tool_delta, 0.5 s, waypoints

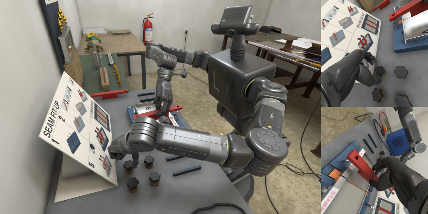R 1 447 653, -39 92 -8, 30 4 -95, 21, tips 14 29 124, 24 64 125, 6 65 126, -10 43 56, -22 41 51. L -106 493 419, -1 100 1, 74 1 -67, 50, tips 15 -14 125, 23 -79 126, 6 -79 126, -10 -40 66, -22 -39 60. Base. Camera 1353, 1 55 84, 100 -2 0

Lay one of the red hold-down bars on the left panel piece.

R502498504496492504485t500523492i498487496m499490496r500499500l501500501 L500500500500500500499t500499500m500500500r500500499l500500500 B500500500
